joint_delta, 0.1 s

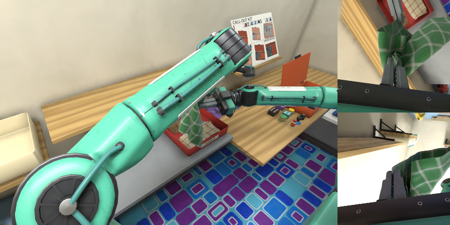R joints 130 62 -127 110 23 26 -117, 605 -177 1171, 38 92 -5, -89 35 -30, 2. L joints 135 12 -89 87 98 -79 -58, 555 -94 1311, 62 -24 -75, -45 67 -59, 3. Torso joints 542. Base. Camera 183 281 1605, 64 -46 -61, -58 -81 -1

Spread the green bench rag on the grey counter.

R585491438498402501607498 L492522508522503514512498 T499 B500500500
